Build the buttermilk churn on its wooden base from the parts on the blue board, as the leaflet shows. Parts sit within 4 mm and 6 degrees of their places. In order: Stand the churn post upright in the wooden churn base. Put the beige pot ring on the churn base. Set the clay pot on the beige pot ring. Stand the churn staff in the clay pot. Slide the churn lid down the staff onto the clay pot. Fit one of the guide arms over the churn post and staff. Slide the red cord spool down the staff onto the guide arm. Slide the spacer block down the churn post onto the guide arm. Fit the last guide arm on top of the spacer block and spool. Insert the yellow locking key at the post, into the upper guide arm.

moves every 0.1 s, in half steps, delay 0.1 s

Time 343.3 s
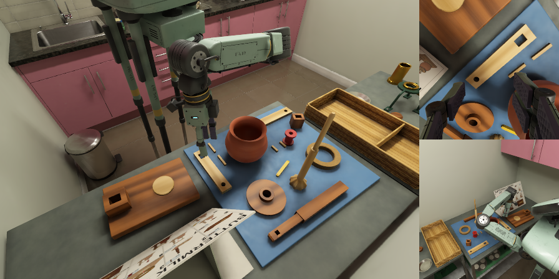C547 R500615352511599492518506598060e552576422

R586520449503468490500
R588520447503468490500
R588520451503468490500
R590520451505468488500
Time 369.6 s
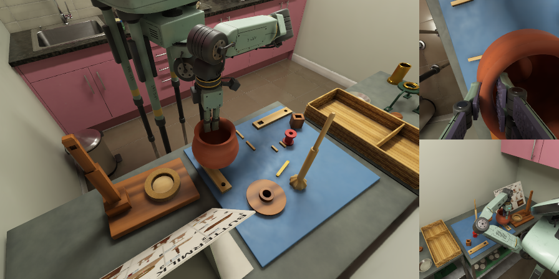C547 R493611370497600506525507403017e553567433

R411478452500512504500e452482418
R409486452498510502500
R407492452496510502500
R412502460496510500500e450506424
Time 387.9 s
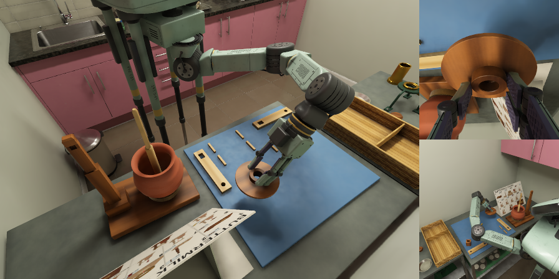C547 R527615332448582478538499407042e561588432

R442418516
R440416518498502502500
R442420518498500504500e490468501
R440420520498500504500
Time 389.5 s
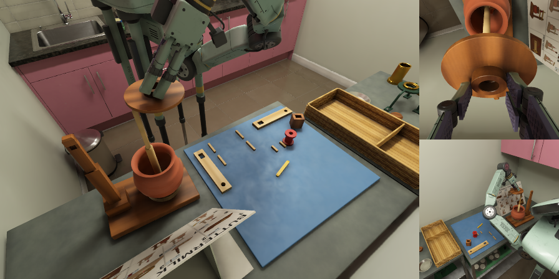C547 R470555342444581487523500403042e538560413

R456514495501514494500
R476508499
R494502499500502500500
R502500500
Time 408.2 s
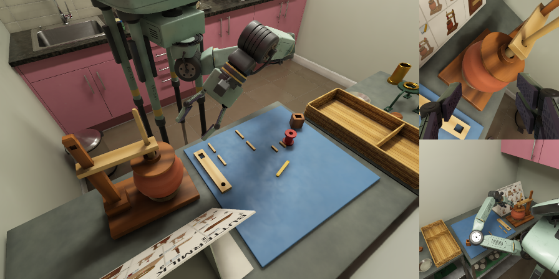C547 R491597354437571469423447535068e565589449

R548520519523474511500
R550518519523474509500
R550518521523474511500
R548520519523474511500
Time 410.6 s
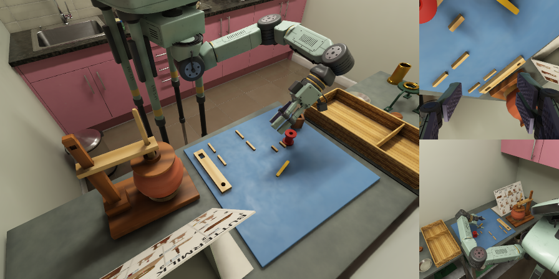C547 R554622380436571471495459409068e562585482

R546520519523474511500
R548520519523474511500
R548520519523476511500
R546518519523476511500
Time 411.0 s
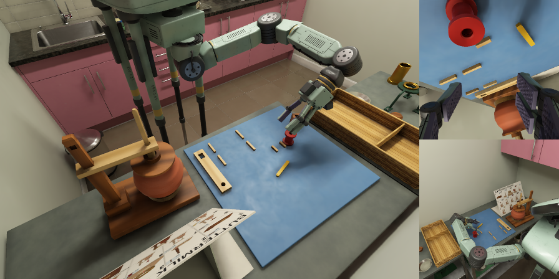C547 R565626385436571471517476404068e562584482

R548518519523476511500
R544518517521478508500
R533514514517482506500
R523510511512486503500
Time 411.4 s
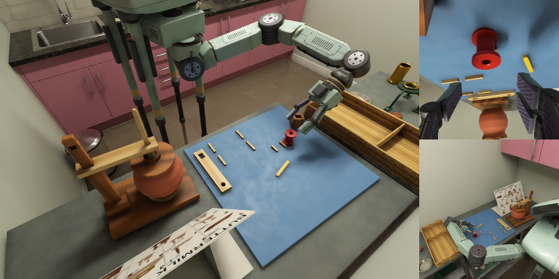C547 R576630389435571471537496407068e562584479

R512504505
hold
R500500500500500500500
hold
R498504500
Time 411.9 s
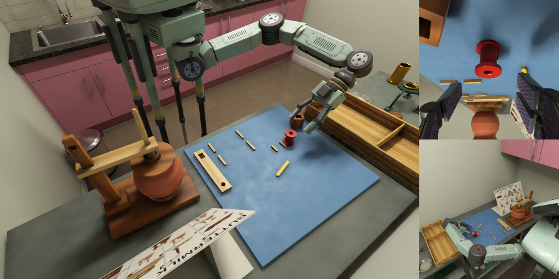C547 R579631390436571471541500409068e562584479

R488524495
R477544491
R473552489
R477546489
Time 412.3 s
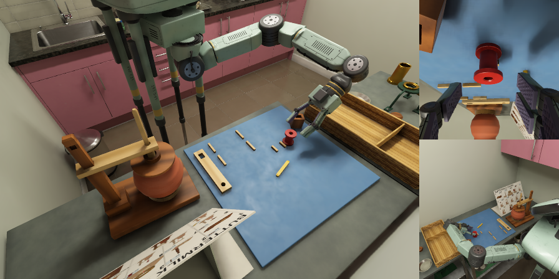C547 R575638389436571471541500409068e563587481

R481536492
R487526495500502500460
R494514497500500500460
R498506498500500500460
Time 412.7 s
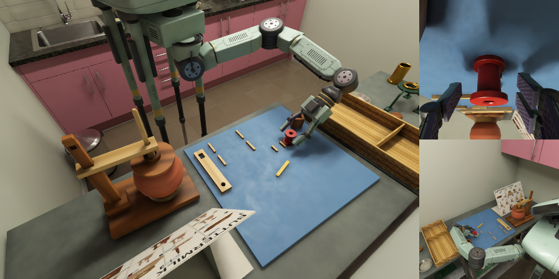C547 R571645387435571471541500409066e563590481

R500502500500500500460
R500500500500500500460
R500500500500500500460
R500498500500500500460
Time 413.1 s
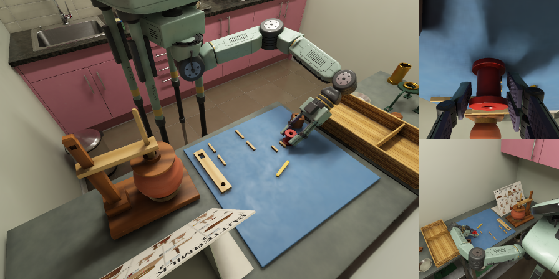C547 R571645387435571471541500409039e563590481

hold
hold
R500500500
hold
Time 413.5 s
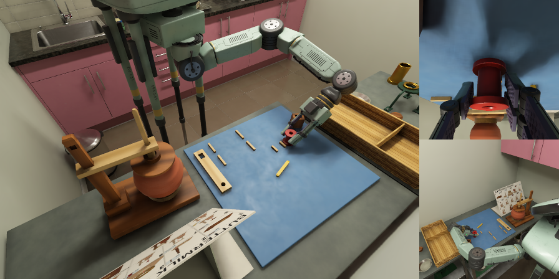C547 R571645387435571471541500409038e563590481

hold
R498478500
R496456500
R488452495500502500500
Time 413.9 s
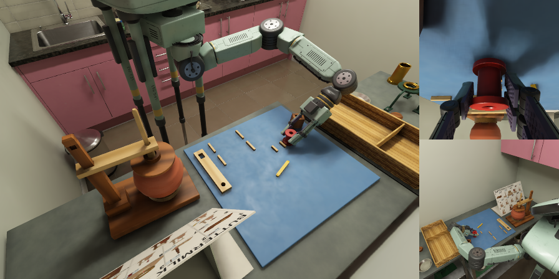C547 R571642387435571471541500409038e563588481

R477460489500504502500
R456454479500508504500
R439444471499510506500
R431440466499510506500
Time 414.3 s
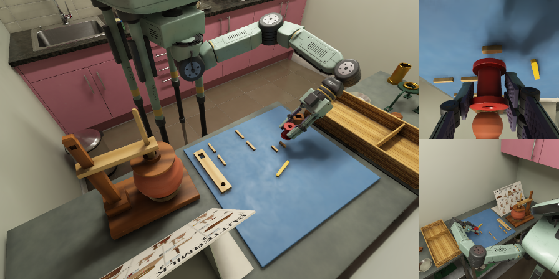C547 R564632384433570474537501407038e562583479

R431440468500510504500
R427438466500510504500e498482480
R427438466500508504500e502494478
R429440468500508504500e500490478
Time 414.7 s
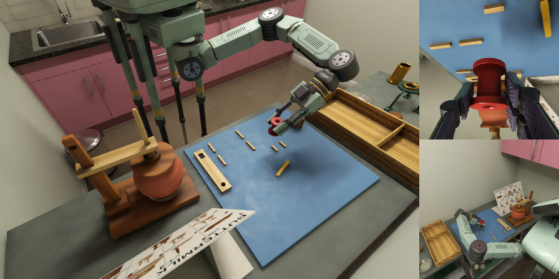C547 R548618376430568479530501405038e561578474

R427438468498508502500e503498474
R427436468498506502500e501494472
R429438468500506502500e502496464
R431438468500506502500e502498460
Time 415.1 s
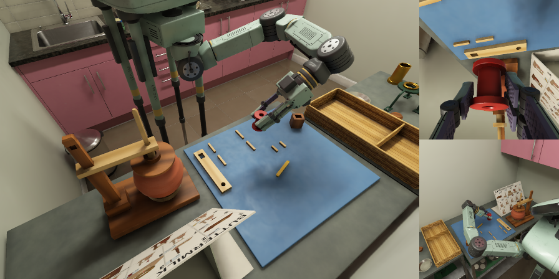C547 R532605369428567482525501403038e562576467

R431436468e499490458
R431436468500504500500e499494454
R431436468500504500500e498494447
R433438469500504500500e496498445
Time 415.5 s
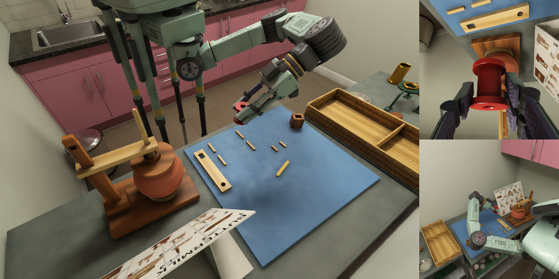C547 R518592363428567485522501402038e561575459

R431436470500504500500e493500437
R429434470500504500500e487492432
R429436468e483488432
R429436468500502498500e477486429
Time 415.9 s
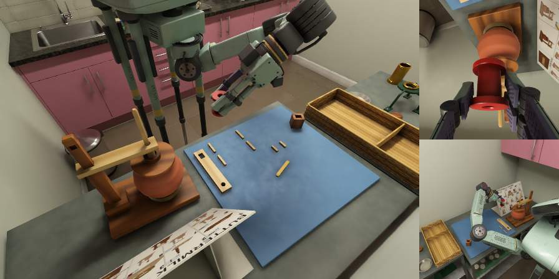C547 R503578356427568487519502402038e559573446

R429438470500502498500e474492425
R425442470500502498500e468486426
R423448470500502498500e461484427
R419454471500502498500e457480433
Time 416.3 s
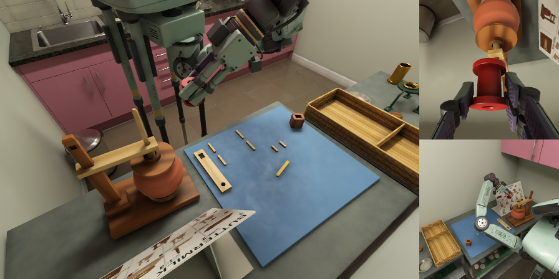C547 R485563349429569489517502401038e551569425

R415466471498504498500e455484435
R414486473498504498500e460498439
R418504477498504500500e467502450
R437514483498504500500
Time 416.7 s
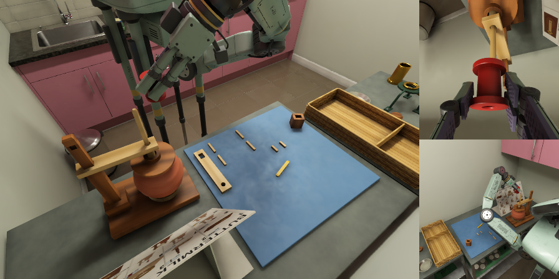C547 R466557342430571491513501401038e542567412

R459514492
R480510498
R494504499
hold
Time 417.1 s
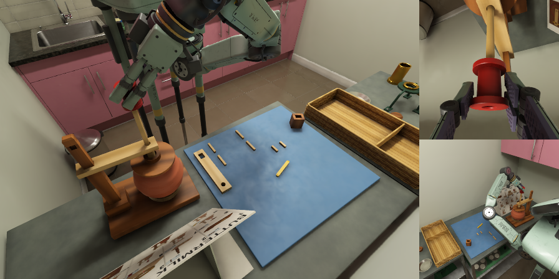C547 R458560341430571492512500401038e540567410

hold
R502508500500502502500
R502516498
R502520498500502500500
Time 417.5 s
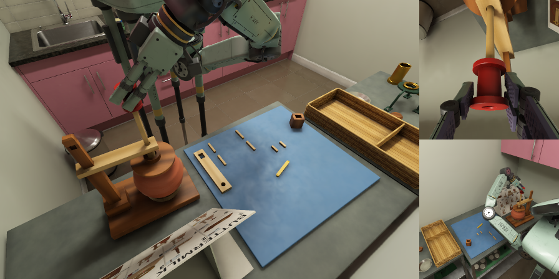C547 R459561340429570492511500401038e541569410

R500520500
R500526500
R502536500
R502546500
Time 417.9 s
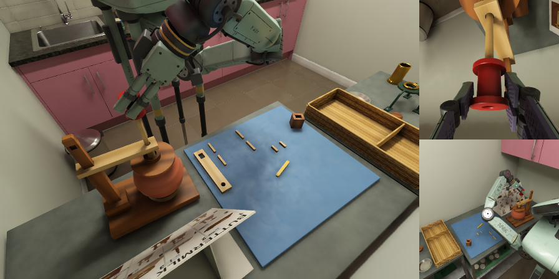C547 R459567341429570493511500401038e543572410

R500550500
R500552500
R500554500
R502552500
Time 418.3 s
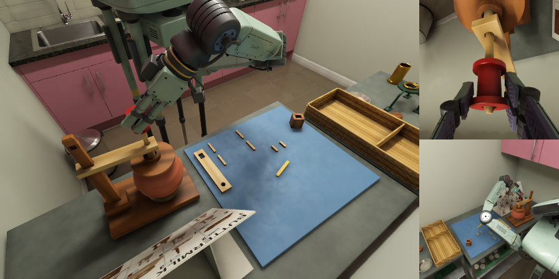C547 R459579341429570493511500401038e547577412

R500548500e514532501
R500536500
R500526500
R500520500
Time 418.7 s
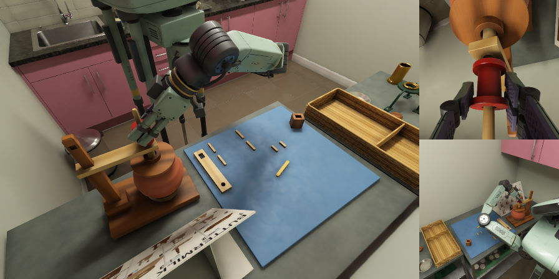C547 R459587340429570493511500401038e549583412

R500516500
hold
hold
R500500500
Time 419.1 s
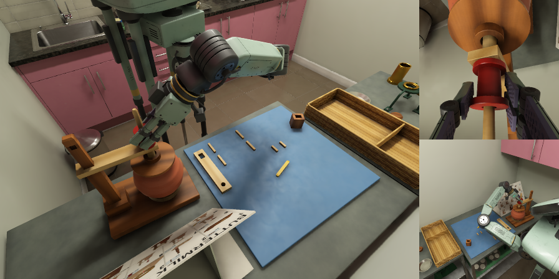C547 R459590341429570493511500401038e550584412

hold
R500500500500500500524
hold
R500498500
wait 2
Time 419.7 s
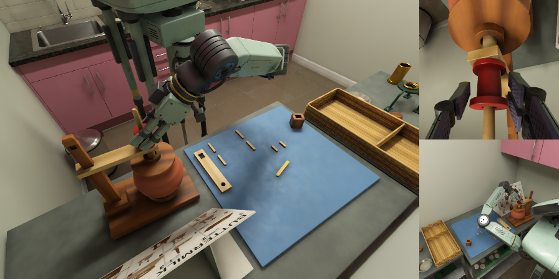C547 R459589341429570493511500401055e550583412

hold
R502496500
R514482501
R528466503
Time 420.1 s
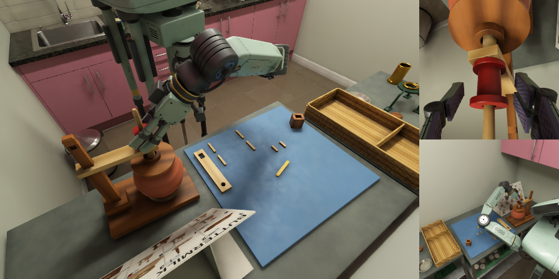C547 R459589341429570493511500401062e550583412

R539458508500500498500
R547462513501500494500
R556488524501502488500
R567512535500502480500
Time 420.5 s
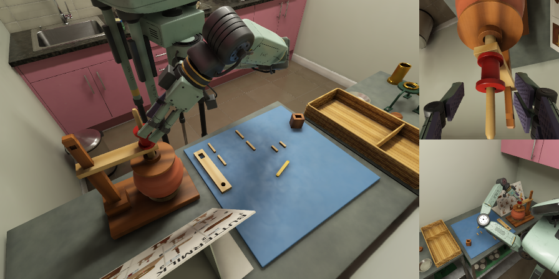C547 R467581342431572492511500401062e550580415

R576530544501502474500
R581538549501504470500e523494551
R583540551501504470500e521496550
R583540551501504470500e520494556
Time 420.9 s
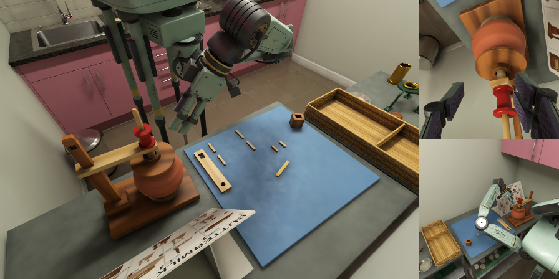C547 R483586351445583494509499400062e555577426

R583540551501504468500e518494558
R583540551501504468500
R585540551501504468500
R581538549501504470500
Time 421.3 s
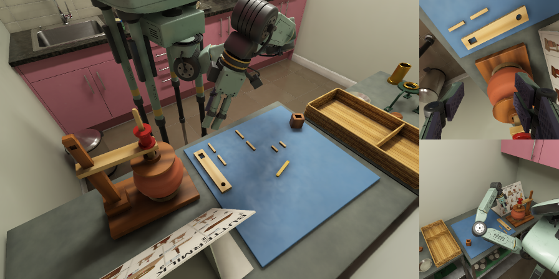C547 R504596364468594495506497400062e560576442

R581540549501504470500
R585540551501502470500e510508559
R583538549501502470500e506504559
R583538549501504468500e496480576
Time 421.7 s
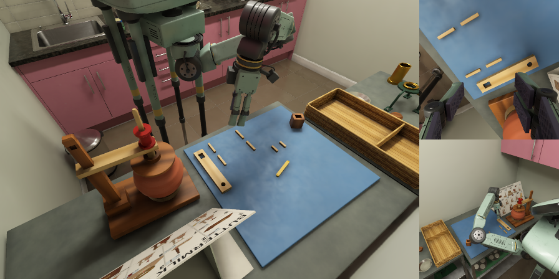C547 R522605375489599496503496400062e562578457

R581536551501504470500e490476577
R583538553501502470500e494496574
R581538549501502470500
R583538549501504470500
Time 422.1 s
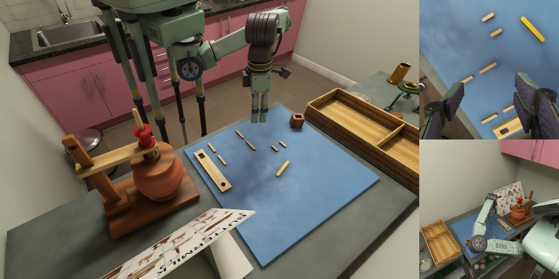C547 R540613387512599497500497400062e561576473

R581538549501504470500
R581538551501502470500
R583538551501502470500
R581536549501504470500
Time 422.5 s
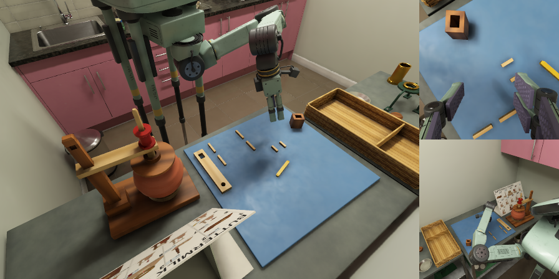C547 R559622398534594497497498400062e558580488

R577534547501504470500
R574532544499502472500e482526556
R558526536500502478500
R540518524500502486500
